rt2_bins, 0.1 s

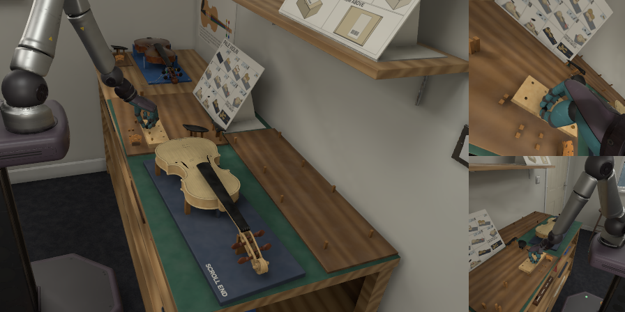R 436 209 43, 0 -1 -100, 100 -4 0, 4, tips 16 38 124, 24 54 125, 6 58 126, -10 41 57, -22 41 52. Base. Camera 150 -1195 775, 37 77 -52, 92 -39 8

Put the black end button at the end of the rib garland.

0 128 128 129 128 128 128 255 128 128 128 128 128 128 128 128 128 128 128 128 128 128 128 128 128 128
